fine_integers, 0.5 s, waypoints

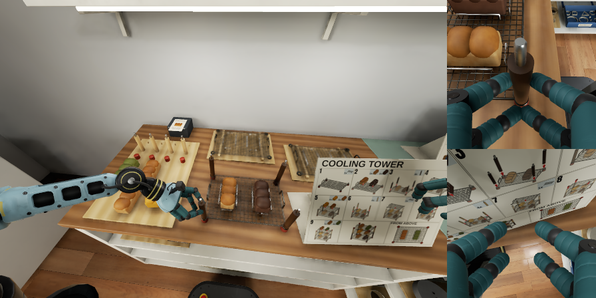R 351 -481 1082, 17 -4 -99, -21 -98 0, 27, tips 19 -22 131, 19 21 131, -19 21 131, -19 -21 131. L 343 118 943, 2 -73 -68, -100 -1 -1, 14, tips 19 14 130, 19 -15 130, -19 -6 127, -19 6 127. Base. Head 6 44. Camera 134 8 1430, 72 8 -69, 10 -99 0
35149,-48116,108160,30918,-3276,2680,2659,1858,-2179,13135,1857,2100,13126,-1857,2103,13126,-1857,-2106,13126,34333,11841,94314,17405,-17380,7760,1369,1875,1441,13041,1857,-1549,13050,-1857,-555,12716,-1857,560,12713,0,0,0,1049,7663

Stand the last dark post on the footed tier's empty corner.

35162,-48174,108133,30963,-3389,2665,2642,1858,-2184,13168,1857,2135,13134,-1857,2136,13134,-1857,-2138,13135,34315,11831,94031,17416,-17380,7766,1638,1876,1679,13043,1857,-1772,13052,-1857,-783,12727,-1857,788,12725,13,8,-2,1037,7664
